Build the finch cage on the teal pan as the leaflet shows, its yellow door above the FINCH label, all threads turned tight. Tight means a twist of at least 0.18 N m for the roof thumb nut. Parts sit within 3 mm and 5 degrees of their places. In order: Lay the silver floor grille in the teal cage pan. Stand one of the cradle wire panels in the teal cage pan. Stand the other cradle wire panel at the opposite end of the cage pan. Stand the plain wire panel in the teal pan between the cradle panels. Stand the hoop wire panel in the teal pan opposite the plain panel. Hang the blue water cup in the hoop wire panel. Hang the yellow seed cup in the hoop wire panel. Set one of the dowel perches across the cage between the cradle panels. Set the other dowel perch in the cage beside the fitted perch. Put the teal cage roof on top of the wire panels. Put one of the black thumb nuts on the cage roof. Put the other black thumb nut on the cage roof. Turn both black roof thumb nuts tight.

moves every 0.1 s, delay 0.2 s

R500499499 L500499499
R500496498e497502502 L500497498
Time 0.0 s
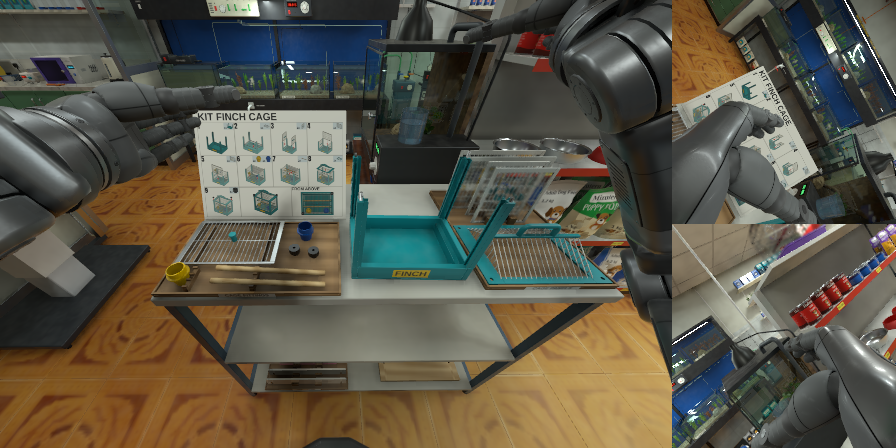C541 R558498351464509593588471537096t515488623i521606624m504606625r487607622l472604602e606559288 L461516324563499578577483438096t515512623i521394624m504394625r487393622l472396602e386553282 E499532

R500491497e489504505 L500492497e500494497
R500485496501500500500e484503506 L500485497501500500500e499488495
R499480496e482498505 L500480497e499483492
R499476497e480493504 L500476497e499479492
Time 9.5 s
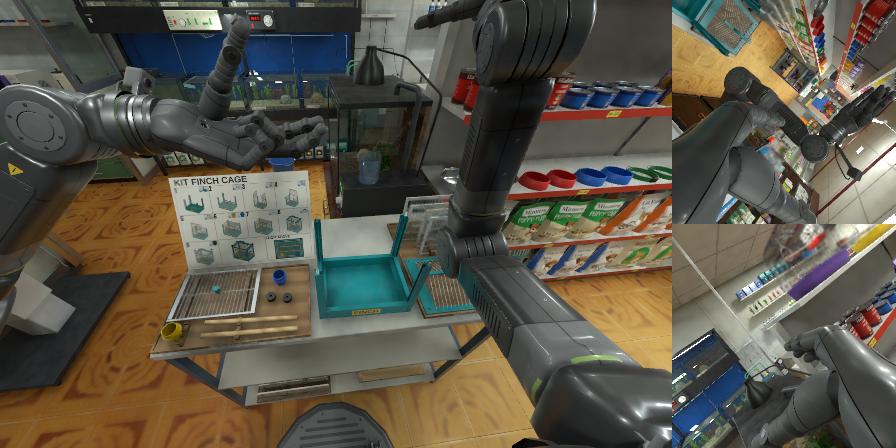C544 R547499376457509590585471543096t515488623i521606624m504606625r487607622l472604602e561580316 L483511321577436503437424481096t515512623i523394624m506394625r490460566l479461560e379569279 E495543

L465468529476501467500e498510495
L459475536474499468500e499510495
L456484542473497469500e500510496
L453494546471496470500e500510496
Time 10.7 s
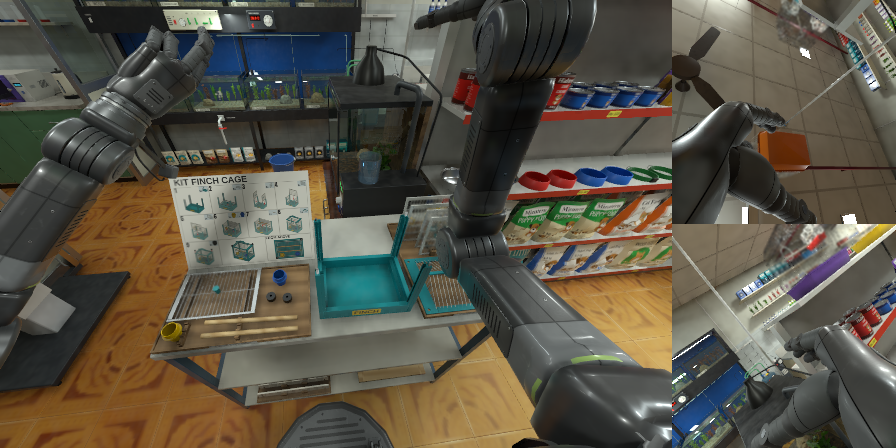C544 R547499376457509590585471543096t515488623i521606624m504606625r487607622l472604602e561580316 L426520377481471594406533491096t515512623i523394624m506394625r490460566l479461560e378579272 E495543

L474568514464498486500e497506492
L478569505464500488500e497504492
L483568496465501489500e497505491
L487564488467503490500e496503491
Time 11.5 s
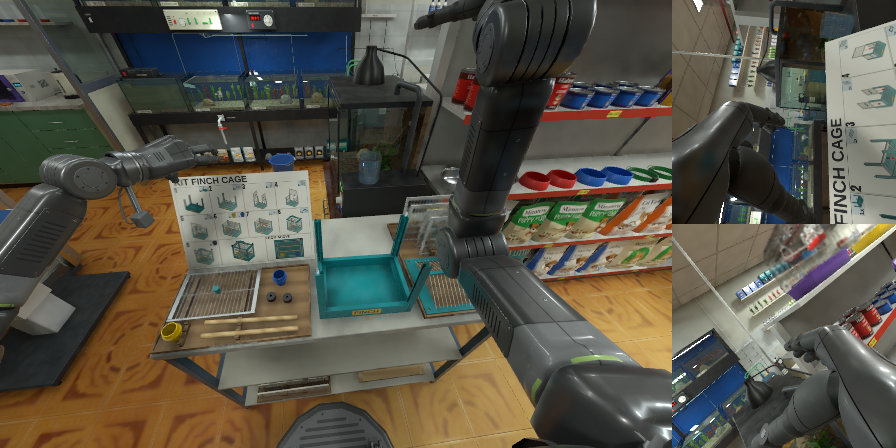C544 R547499376457509590585471543096t515488623i521606624m504606625r487607622l472604602e561580316 L410579377489568573416533457096t515512623i523394624m506394625r490460566l479461560e374582265 E495543

L500530465476510492500
L502524465479511492500
L502518466482511492500
L502513467484511493500
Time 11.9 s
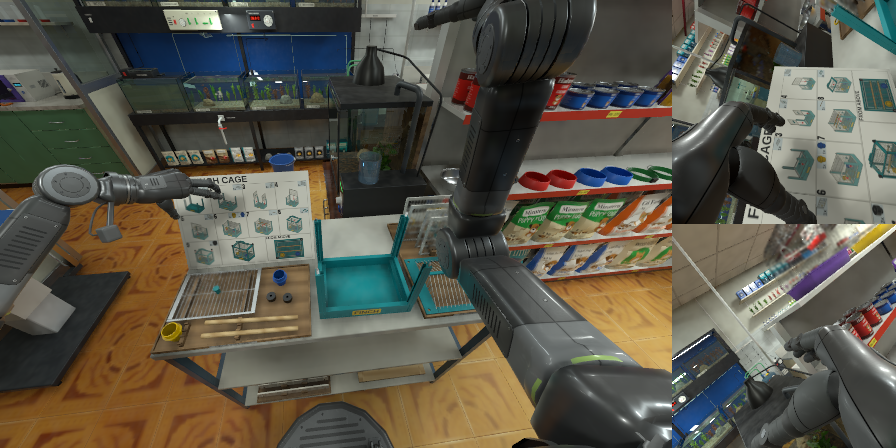C544 R547499376457509590585471543096t515488623i521606624m504606625r487607622l472604602e561580316 L410594361507589545413528458096t515512623i523394624m506394625r490460566l479461560e373583261 E495543

L502508469486510493500
L502504472488509493500
L501502475490508493500
L501501478492508494500
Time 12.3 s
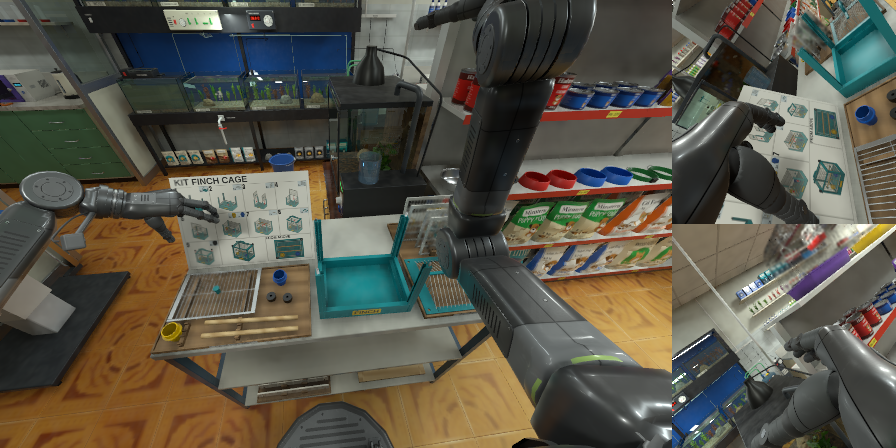C544 R547499376457509590585471543096t515488623i521606624m504606625r487607622l472604602e561580316 L411599347523595522411530467096t515512623i523394624m506394625r490460566l479461560e372583258 E495543

L501499482494507495500
L501498486496505496500
L501498489497504497500
L501498492498503498500
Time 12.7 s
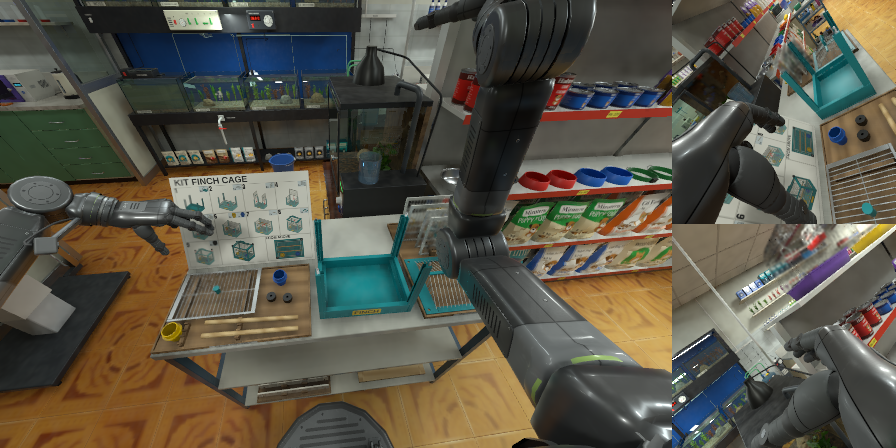C544 R547499376457509590585471543096t515488623i521606624m504606625r487607622l472604602e561580316 L411599340531594513410533472096t515512623i523394624m506394625r490460566l479461560e371583257 E495543

hold
L501499498499500500500
hold
hold
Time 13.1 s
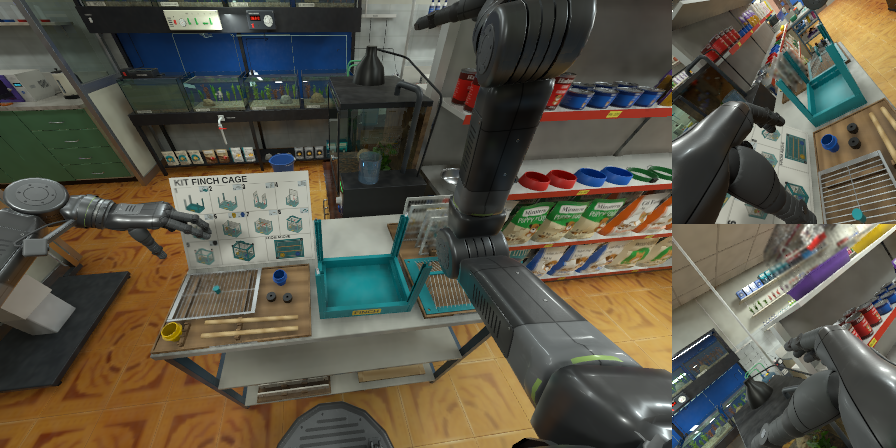C544 R547499376457509590585471543096t515488623i521606624m504606625r487607622l472604602e561580316 L411599338533594510410535473096t515512623i523394624m506394625r490460566l479461560e371583256 E495543

hold
hold
L502498499
hold
L502498498
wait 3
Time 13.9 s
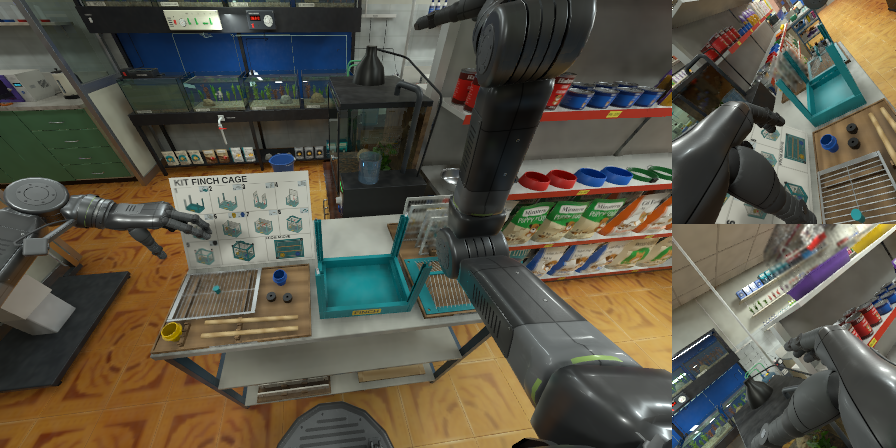C544 R547499376457509590585471543096t515488623i521606624m504606625r487607622l472604602e561580316 L411599338533594510410534473096t515512623i523394624m506394625r490460566l479461560e371583256 E495543

hold
R501501500500500498500
R501504502499499494500
R502508505498498490500e516501498
R503513508497497486500e525502496
R504518510495496481500e533504493 L502498499
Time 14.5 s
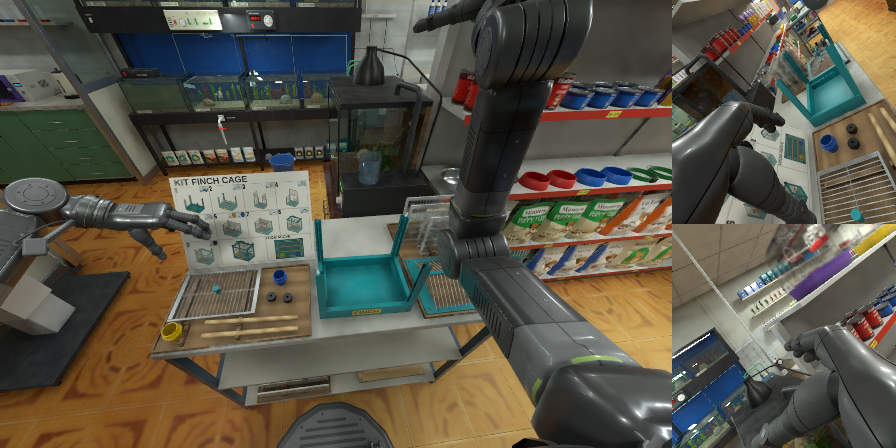C544 R547501377457512589583466545096t515488623i521606624m504606625r487607622l472604602e564581315 L411599338533594510410534473096t515512623i523394624m506394625r490460566l479461560e371583256 E495543

R505524511494495477500e538504490
R508531512493494474500e542503487
R511538512491493473500e545503483
R515542510490492472500e548500479
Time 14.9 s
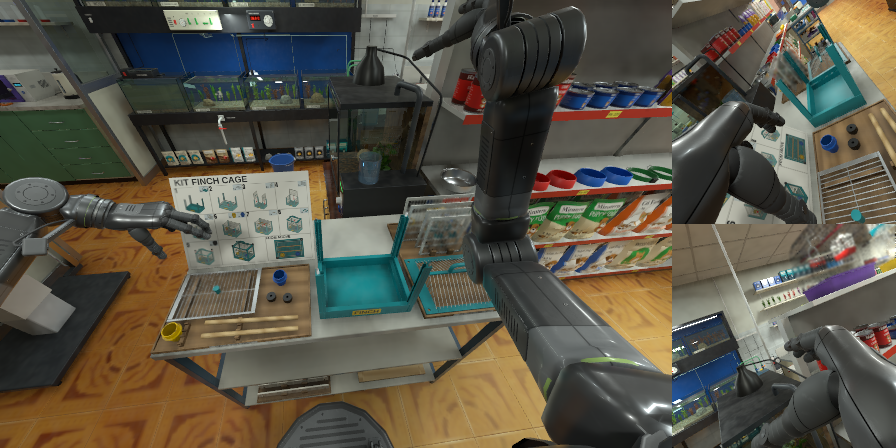C544 R548511381458532585567448552096t515488623i521606624m504606625r487607622l472604602e580582311 L411599338533594510410534473096t515512623i523394624m506394625r490460566l479461560e371583256 E495543

R520548508488491472500e551497475
R525552504487490473500e551495471
R530553500486490475500e549492467
R535552496486490477500e546490464
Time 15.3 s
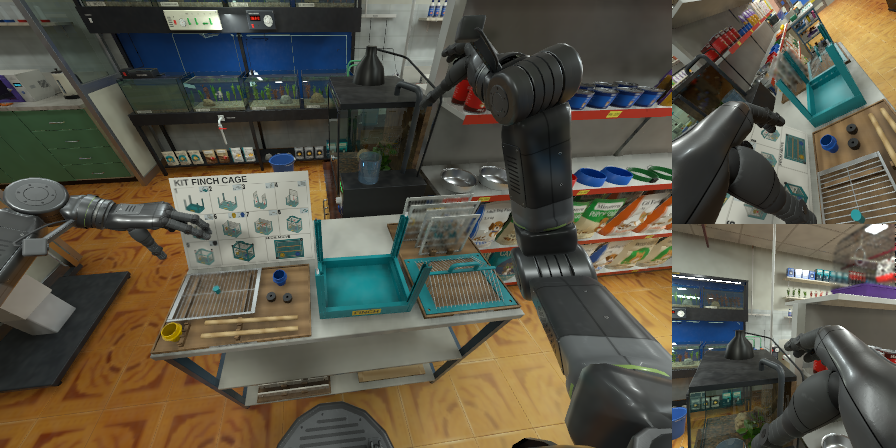C544 R556534386469563571532436570096t515488623i521606624m504606625r487607622l472604602e600581301 L411599338533594510410534473096t515512623i523394624m506394625r490460566l479461560e371583256 E495543

R538551492486491480500e542487463
R539547488487492483500e537485463
R538541485487492485500e532482465
R536535483488493488500e527484466
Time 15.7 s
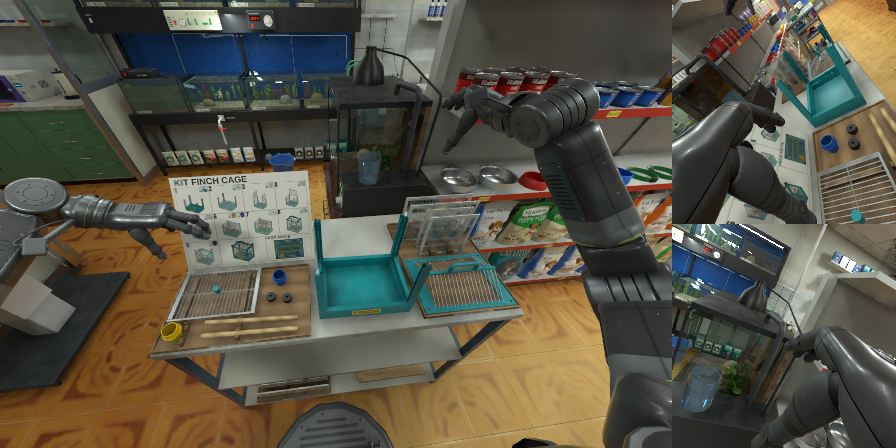C544 R569554383482581555506445583096t515488623i521606624m504606625r487607622l472604602e618576285 L411599338533594510410534473096t515512623i523394624m506394625r490460566l479461560e371583256 E495543

R534529482490495491500e522484469
R530522483492496493500e518485472
R525517485493497495500e513487478
R518512489495498497500e509489484
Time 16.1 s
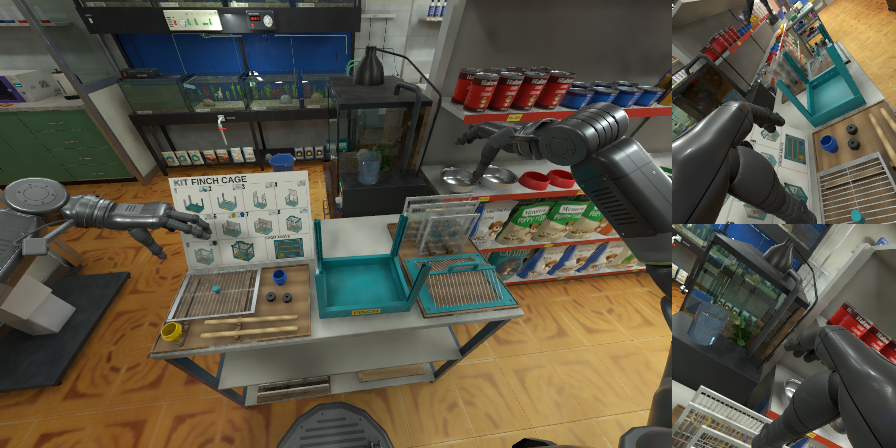C544 R585569376492591540490459591096t515488623i521606624m504606625r487607622l472604602e627569272 L411599338533594510410534473096t515512623i523394624m506394625r490460566l479461560e370583257 E495543

R511507492497499498500e505494490
R505503496498499499500e502498496
hold
hold
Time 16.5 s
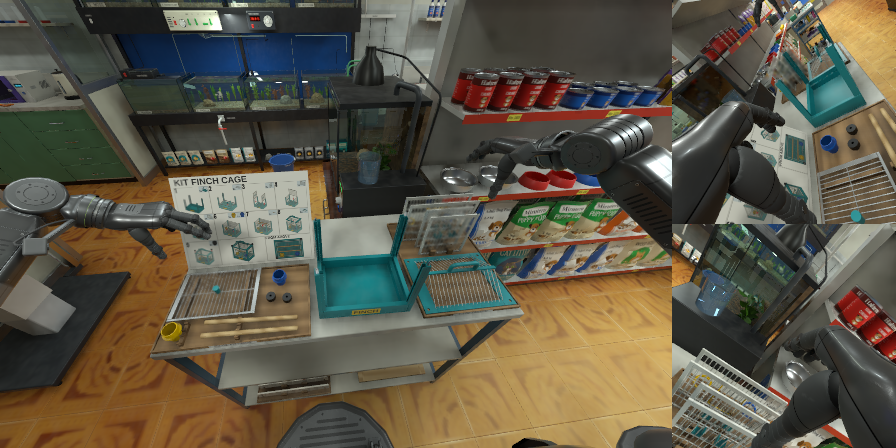C544 R592574372495594534486466593096t515488623i521606624m504606625r487607622l472604602e630567267 L411599338533594510410534473096t515512623i523394624m506394625r490460566l479461560e370583257 E495543

R500498499
hold
L500504499500500501500t500495501i500509501m500506500
L500512499499500503500t500489501i500514501m500511500
L501523500498500506500t500489501i501514501m500512500
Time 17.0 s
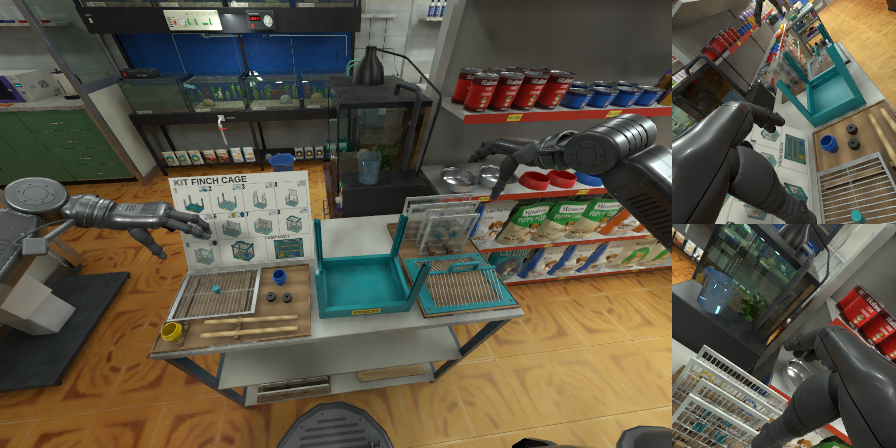C544 R592574371495594533486466593096t515488623i521606624m504606625r487607622l472604602e630566267 L411599338533594510410534473096t515512623i523395624m506394625r490460566l479461560e370583257 E495543

L502531500498500508500t500488500i501511500m500512500
L502537500498500509500t500488500i500511500m500512500e502505499
L502540499497500509500t500487500i500511500m500512500e502505500
L502541499497500509500t500487500i500511500m500512500
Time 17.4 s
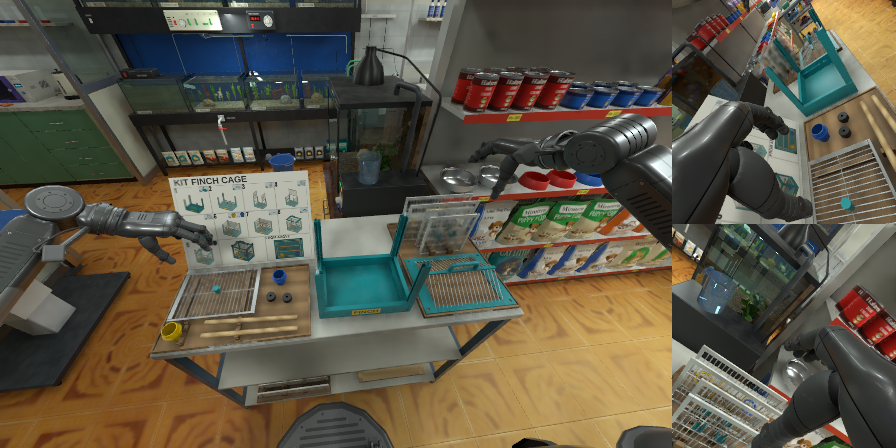C544 R592574371495594533486466593096t515488623i521606624m504606625r487607622l472604602e630566267 L411610338524597507407525472072t515498624i524412626m506409625r490460566l479461560e371585256 E495543

L502541499497500510500t500489500i500512500m500512500
L502540500498500510500t500490500i500511500m500512500
L502538500498500509500t500491500i500506500m501505500
L501531499498500507500t500498500i500503500m501505500
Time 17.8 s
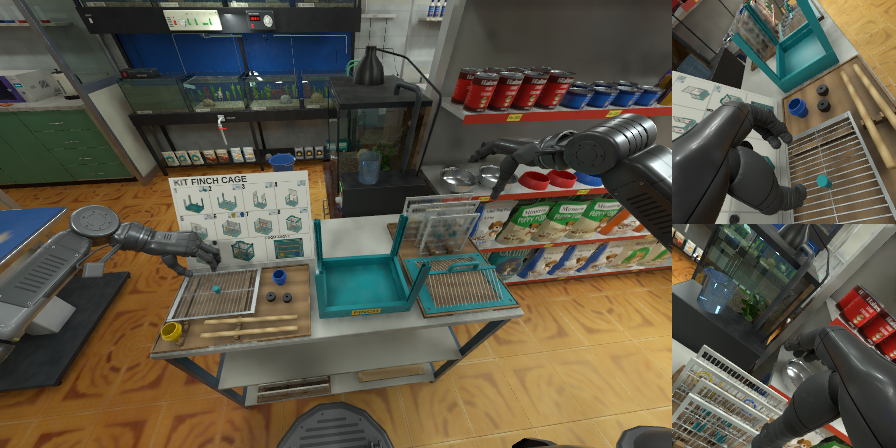C544 R592574371495594533486466593096t515488623i521606624m504606625r487607622l472604602e630566267 L411630338509600502405509472039t515482624i524429626m506426625r490460566l479461560e373589257 E495543

L501522499498500505500t500497500m500503500
L501513499499500504500t500499500i500502500m500501500l500500499
L500505500t500494499i500504499m500503499r500500498l500500498
Lt500499500i500500499m500501500r500500499l500501500
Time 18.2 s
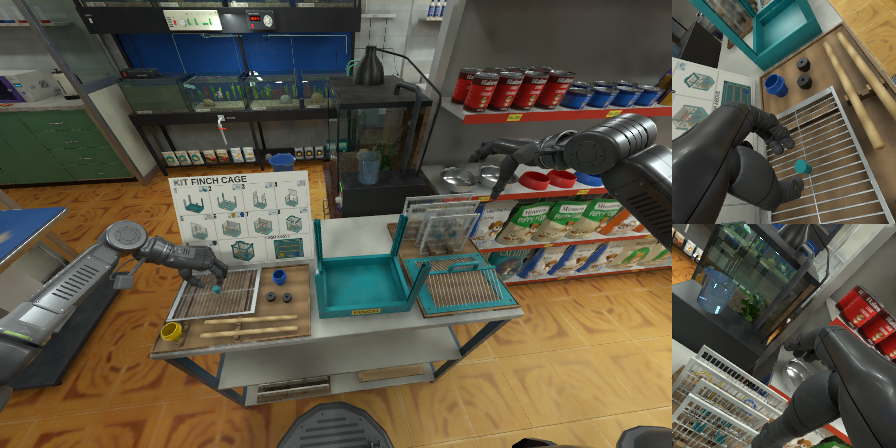C544 R592574371495594533486466593096t515488623i521606624m504606625r487607622l472604602e630566267 L412640338500600499404500472031t515477624i524432626m506431625r490460566l479461560e375592259 E495543

L500499499t500499500i500499500
R499499499 Lr500500501l500500501
L500503499
L500509499
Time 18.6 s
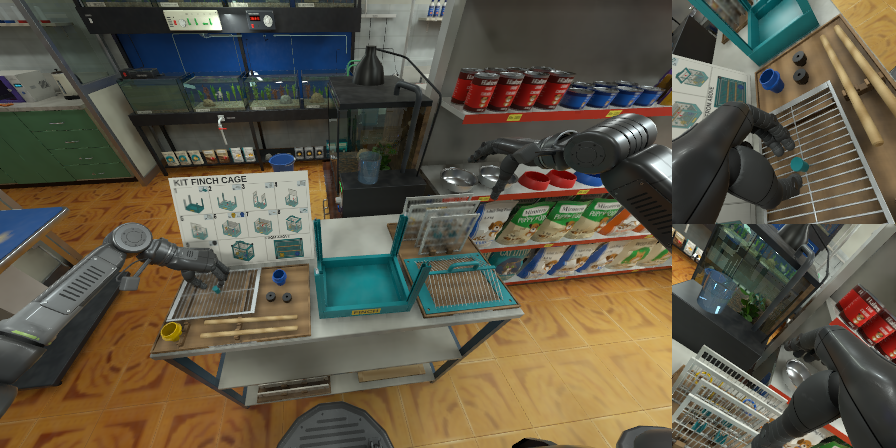C544 R592574371495594533486466593096t515488623i521606624m504606625r487607622l472604602e630566267 L412641338500600500404500472028t515475624i524432625m506432625r490460566l479461560e375592259 E495543

L500515499
L500516499
L499511499501500499500
L499505499
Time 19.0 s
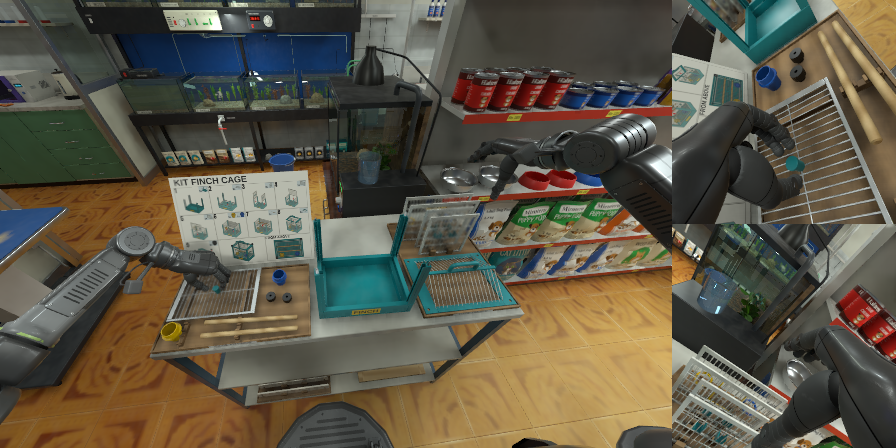C544 R592574371495594533486466593096t515488623i521606624m504606625r487607622l472604602e630566267 L412645338500600500404500472028t515475624i524432625m506432625r490460566l479461560e376594259 E495543

L499500499500500500500
L500499499
Lt500495500i500505500m500505500
hold
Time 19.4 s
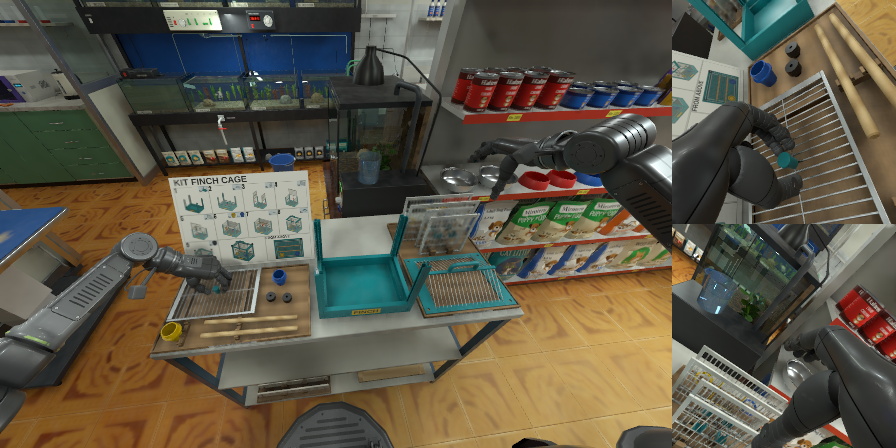C544 R592574371495594533486466593096t515488623i521606624m504606625r487607622l472604602e630566267 L412648338500600500404500472028t515475624i524432625m506432625r490460566l479461560e377594258 E495543

Lt500495500i500506500m500505500
Lt500496500i500506500m500505500
Lt500496500i500506500m500505500
Lt500496500i500506500m500505500
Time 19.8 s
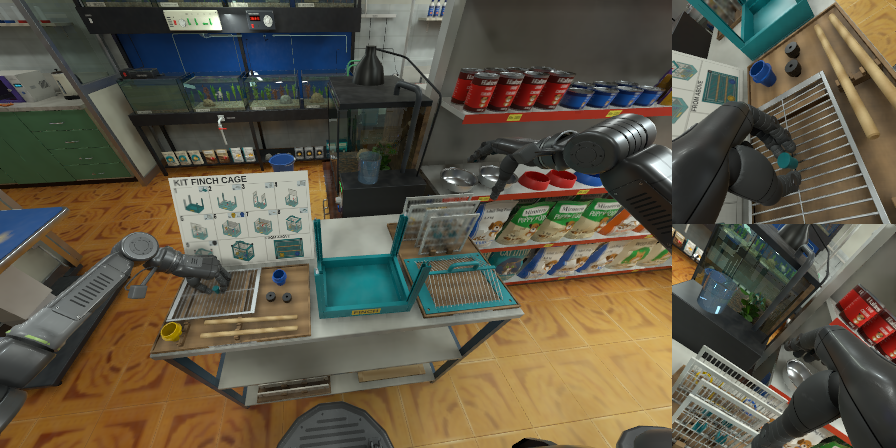C544 R592574371495594533486466593096t515488623i521606624m504606625r487607622l472604602e630566267 L412648338500600500404500472016t515470624i524439626m506438625r490460566l479461560e377594258 E495543

Lt500496500i500506500m500505500
Lt500496500i500506500m500506500
Lt500498499i499502499m500501499
Lt500494498i499502498m500502498r500500498l500500498
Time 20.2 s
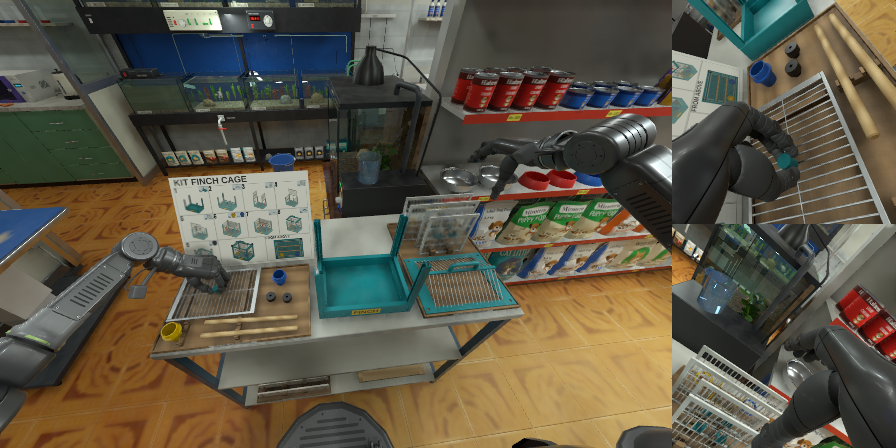C544 R592574371495594533486466593096t515488623i521606624m504606625r487607622l472604602e630566267 L412648338500600500404500472008t515467625i524444626m506442626r490460566l479461560e377594258 E495543

Lt501491497i499502498m500502498r500500497l501500497
Li499504499m500504499
R500503501499500500500t500505501i500495501m500494500r500495500l500496502 L500494499r500500497l501499497
R500511503495500499500t500511501i500489501m500489500r500489500l500492504 L500485499m499504498r500500497
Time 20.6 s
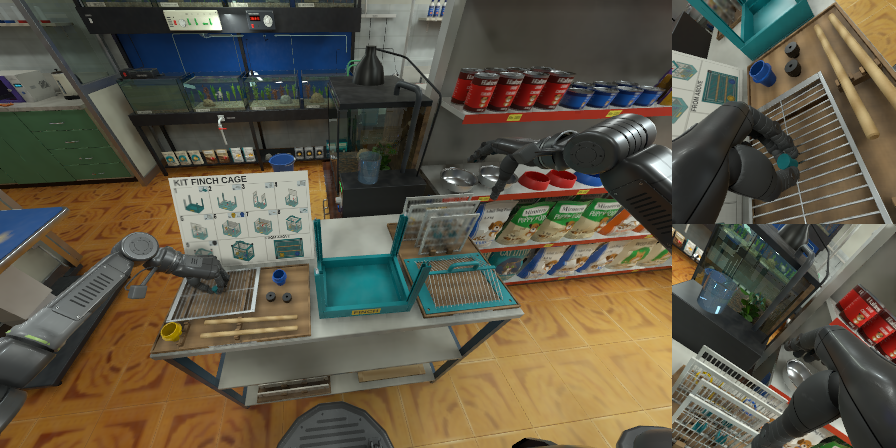C544 R592574371495594533486466593096t515488623i521606624m504606625r487607622l472604602e630566267 L412648338500600500404500472007t515465624i524445625m507443625r490460564l479461558e377594258 E495543

R499521507491500498500t500511501i500488501m500488500r500488500l500492504 L501474500t500493498l500500498
R499529511487500498500t500512500i500488500m500488500r500488500 L504466501r500500497l500500498
R499536513484500497500t500512500i500489500m500488500r500488500l501494503 L509460501
R499541514484500497500t500512500i500489500m500488500r500488500l501490503 L515456500500501500500e495484507
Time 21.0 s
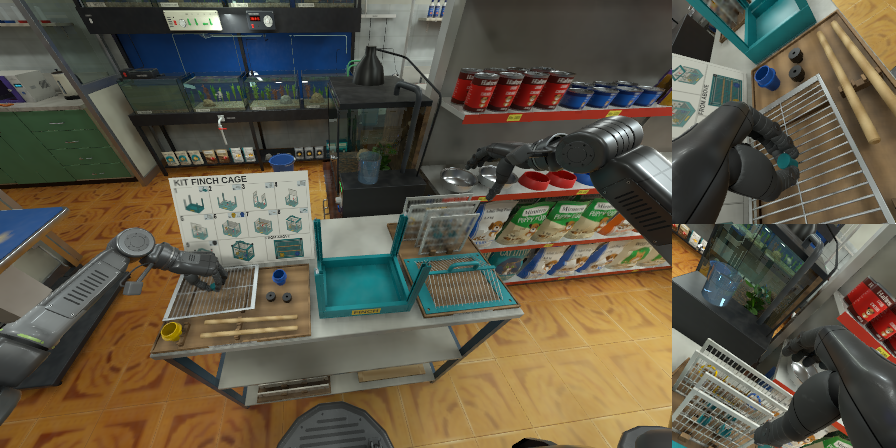C544 R592582374496598522485478596077t515500624i521592626m504593625r488594622l472596606e627570274 L412638338500600500404500472006t515465624i524445626m506443625r490460560l479460555e375592259 E495543

R499542512486500498500t500513500i500489500m500488500r500488500l500486502 L520452500r500499499l500499498e497485510
R499539507491500498500t500511500i500489500m500488500r500488500l500486501 L524452500
R500532503495500498500t500510500i500488500m500488500r500488500l500489500 L526452500
R501523500t500509500i500487500m500488500r500488500l500489500 L526452500500501500500r499499499
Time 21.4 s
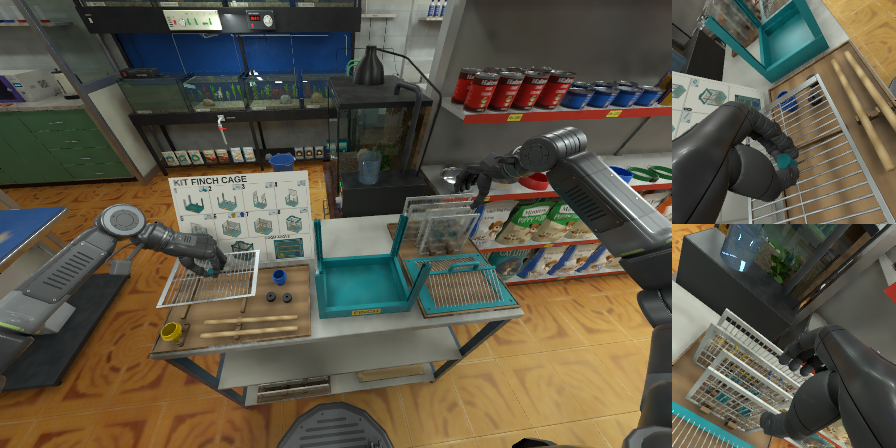C544 R591600378499600502484498599047t515516624i521578626m504578625r488578622l472581609e620575282 L420620338500600500404500473006t515465624i524445626m506443625r491459559l479459553e374586262 E495543

R500514499t500509500i500487500m500488500r500488500l500489500 L526452500
Rt500510500i500494500m500495500r500495500l500489500 L526454501
Rt500509500i500495500m500495500r500495500l500495500 L529456501
Rt501509498i500493498m500496499l500496500 L534461501
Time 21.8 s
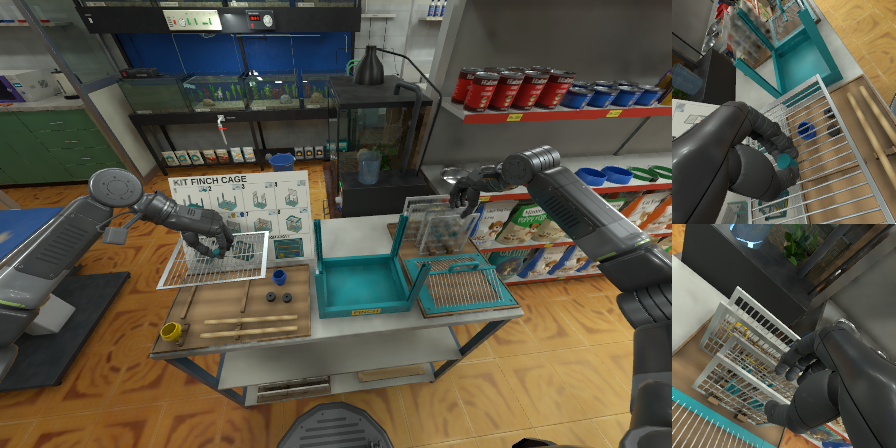C544 R591607379500600500484500599024t515525625i521564626m504565626r488565622l472569609e619577283 L430602338500600500404500473006t515465624i524445626m506443625r490459558l479459552e377581271 E495543

Rt500501500i500498500m500498500 L541470502500501500500
Rt500506498i500497499m500498499l500499500 L547480503
Rt501516494i500493497m500496498 L550489502
Rt500499500i500502500m500500501 L551495502
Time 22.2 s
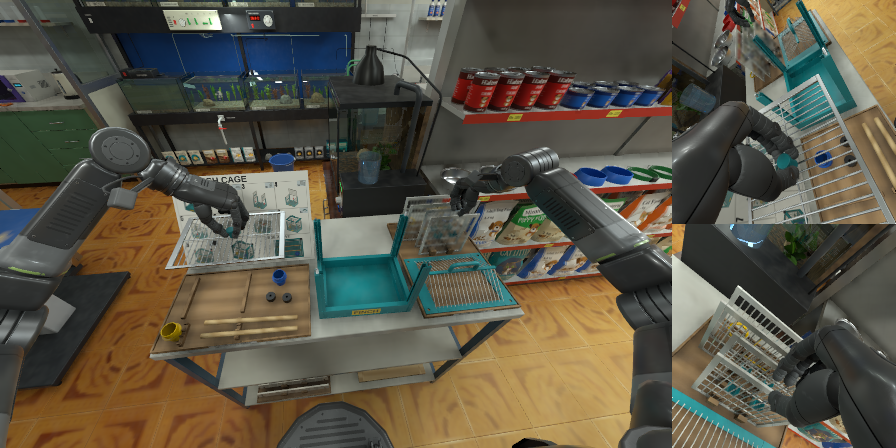C544 R591607379500600500484500599012t515533624i521559625m504561625r488562622l472564609e619577282 L446588339500600500403500474006t515465624i524445626m506443625r490459558l478459552e385578283 E495543

Rt499494502m500501501 L551499502e527498524
L552500503e529498523
Rm500501500 L552499503e532498523
L551500503e534499522
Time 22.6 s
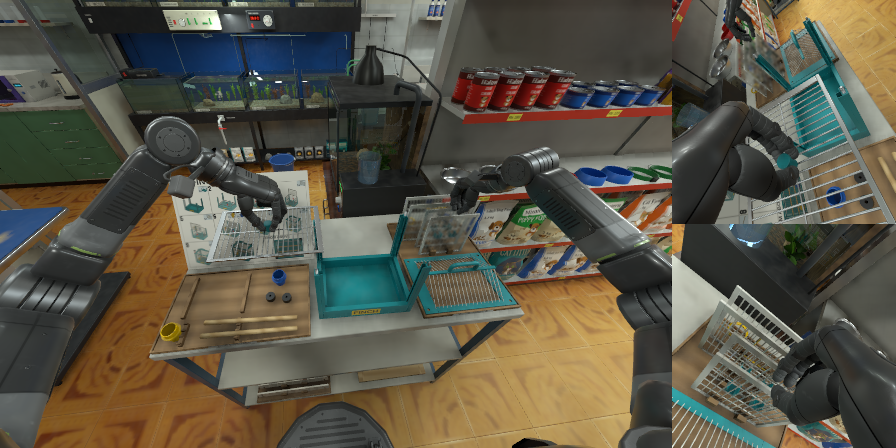C544 R591607379500600500484500599012t515534624i521561625m504561625r488562622l472564609e619577282 L470586341499600500403499474006t515465624i524445626m506443625r490459558l478459552e397577294 E495543

L551500503e535498520
L551500502
L552500502
L550500502
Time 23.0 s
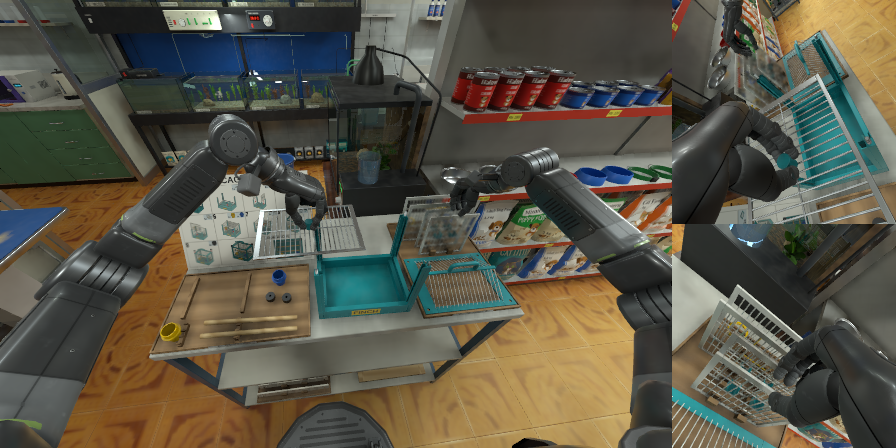C544 R591607379500600500484500599014t515532624i521561625m504561625r488562622l472564609e619577282 L490587342499600500403499474006t515465624i524445626m506443625r490459558l478459552e412576302 E495543

L546502502
L539506502
L529510501
L519510500
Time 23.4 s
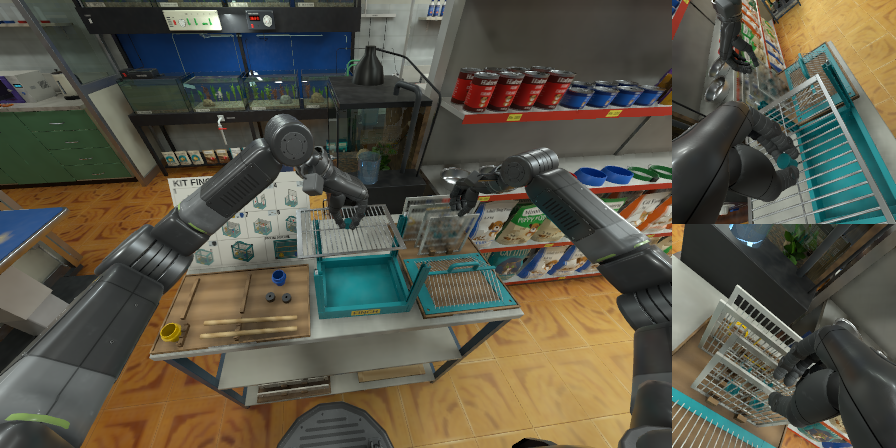C544 R591608379500600500484500599014t515532624i521561625m504561625r488562622l472564609e619577282 L510588344499600500403499474006t515465624i524445626m506443625r490459558l478459552e427575307 E495543

L509507499
hold
hold
hold
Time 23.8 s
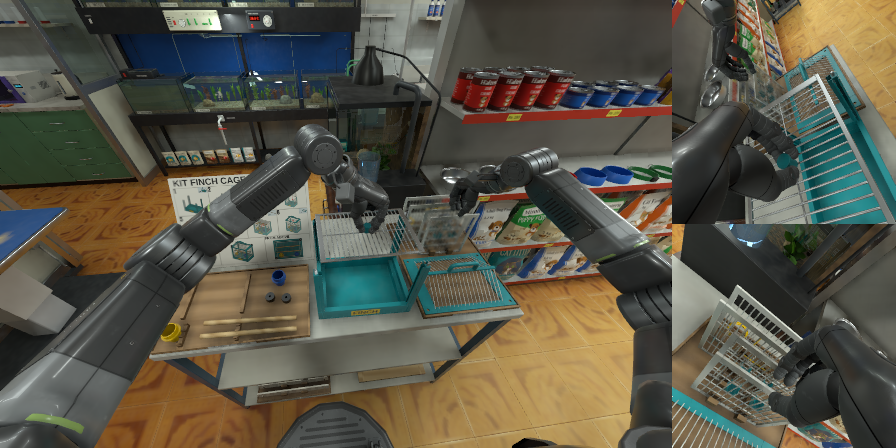C544 R591608379500600500484500599014t515532624i521561625m504561625r488562622l472564609e619577282 L518592344499600500403499474006t515465624i524445626m506443625r490459558l478459552e431576308 E495543

L499499499
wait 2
R499498498 L497499499
R498497498 Lt499493498i499505498m501503499r500499499
hold
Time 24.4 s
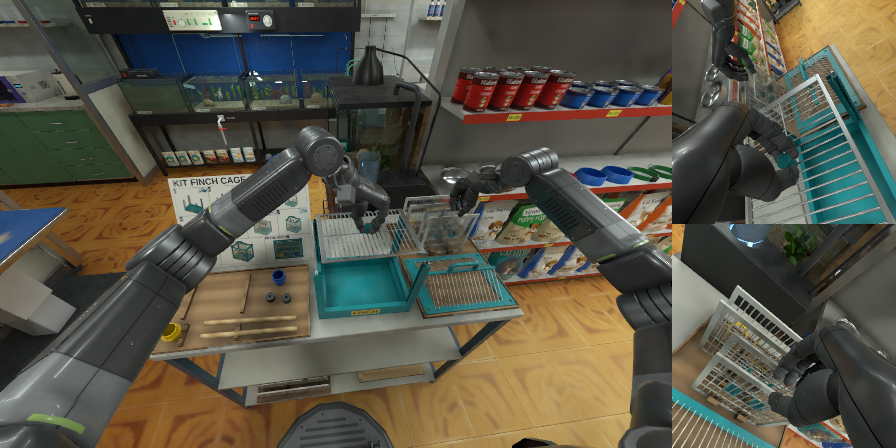C544 R591608379500600500484500599014t515532624i521561625m504561625r488562622l472564609e619577282 L518592344500600500403500474006t515465624i524445626m506443625r490459558l478459552e431576308 E495543

R499498498
hold
hold
L500505497501498498500t501493499i499503499
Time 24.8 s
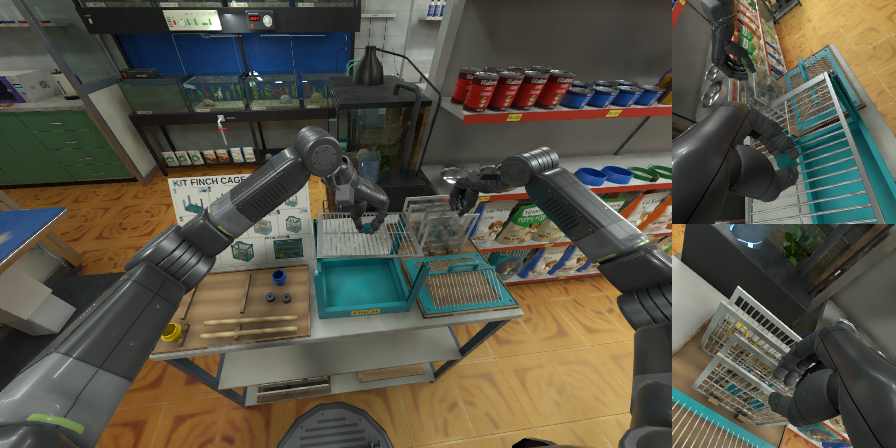C544 R591607378500600500484500599014t515532624i521561625m504561625r488562622l472564609e619577282 L518592344500600500403500474006t514465624i524446625m507443626r490458557l478459552e431576308 E495543

L500512496503497497500
L499521497502497497500
L499528498
L499537499
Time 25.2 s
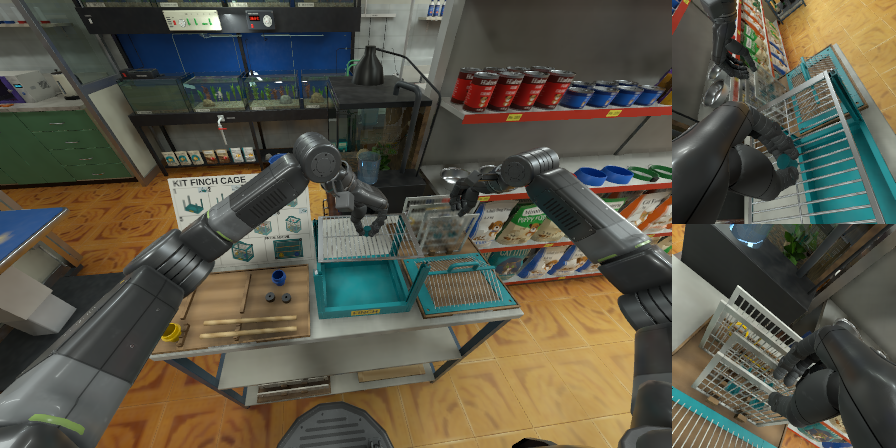C544 R591607378500600500484500599014t515532624i521561625m504561625r488562622l472564609e619577282 L518598344503600502404503471006t514465625i524446626m507443626r490458557l478459552e429581306 E495543

L499542499501500500500
L499544499t502493497m499504498
L499545498
L499545498e499519490
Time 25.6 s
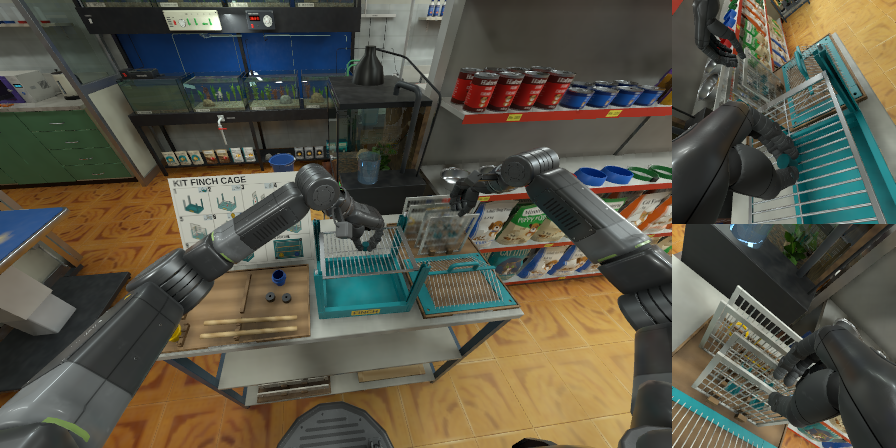C544 R591607378500600500484500599014t515532624i521561625m504561625r488562622l472564609e619577282 L518615344503600503405504471006t514465625i524445626m507443626r490458557l478459552e427590302 E495543

L499545498
L499540499
L499536499
L499527499
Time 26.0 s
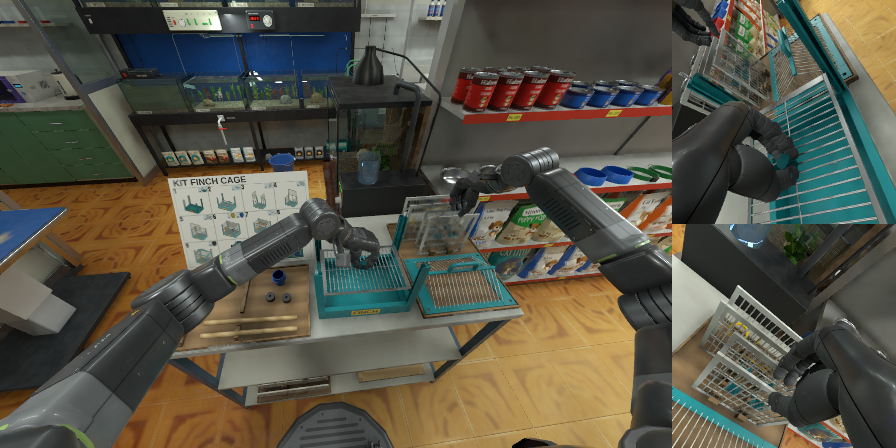C544 R591607378500600500484500599014t515532624i521561625m504561625r488562622l472564609e619577282 L518632344503600503405504471006t515465624i524445626m506443625r490458557l478459552e427598297 E495543

R499499499 L499520499t501496499i499503499m500503499r500500501
R499505499 L499513499t501495499l500500501
R499512499 L499511499t501494499
R499515498500501501500 L499506499t502493498m500504498
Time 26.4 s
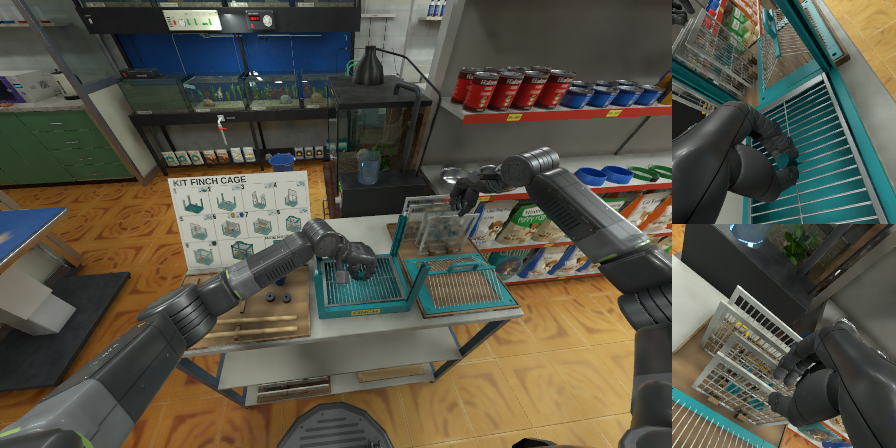C544 R591607378500600500484500599014t515532624i521561625m504561625r488562622l472564609e619577282 L518643344503600503404504471007t515466624i524445626m506443626r490458558l478459552e428603295 E495543

R499514498
R499508498500500500500 Lr500500499l501500499
R499502499 Li499504498
hold
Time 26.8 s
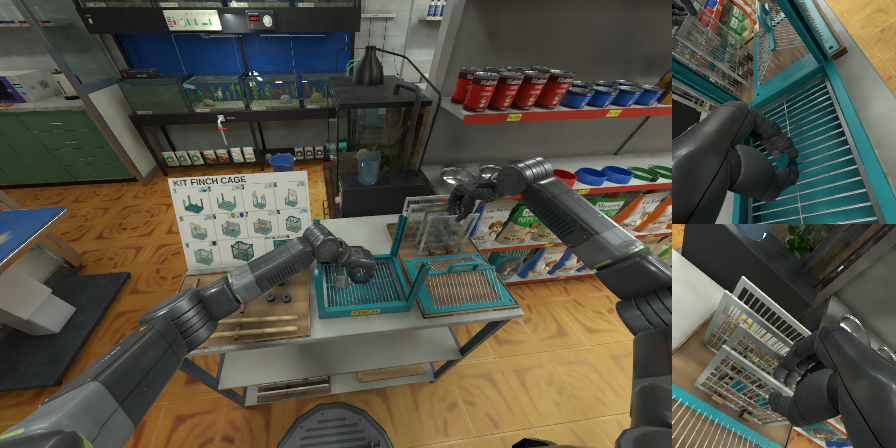C544 R591614378499600500485500599014t515532624i521561625m504561625r488562622l472564609e619579281 L518646344503600503405504471006t515465624i523445626m506443625r490458558l478459553e428603294 E495543

Rt500502500i500499500m500498500r500497500l500497500 Lt501495499i500503499m500503499
Rt500505500i500496500m500495500r500494500l500494500 Lt500498500i500501500m500501500
Rm500495500 Lt500501500i500499500m500499500
Rt500504500i500496500m500495500r500494500l500494500 Lt500501500i499498500m500499500
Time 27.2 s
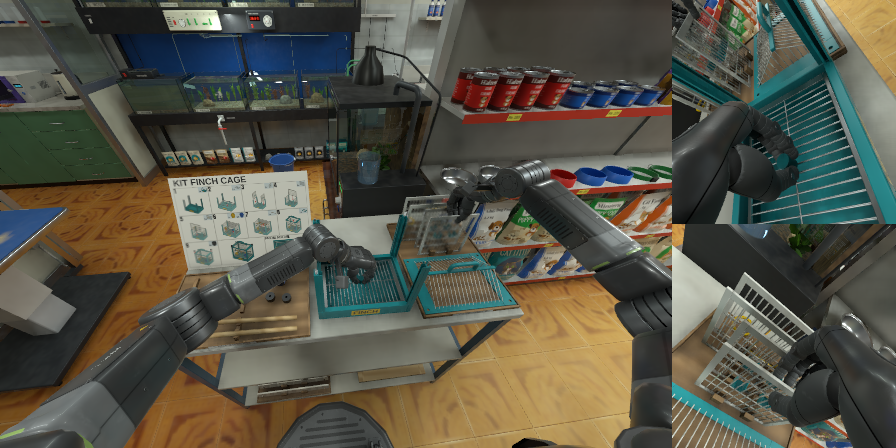C544 R591614378500600500485500599008t515535624i521559625m504558625r488558622l472560609e619579281 L518646344503600503405504471007t515466624i524445625m506442626r490458557l479459552e428603294 E495543

Rt500504500i500496500m500495500r500494500l500494500 Lt500502500i500498500m500498500
Rt500504500i500496500m500495500 Lt500502500i500497500m500497500
Rt500499500i500495500 Lt500505500i500494500m500494500r500500501l500500501
Ri500495500m500500499r500499499 Lt500508500i500489500m500491500r500502503l500501504
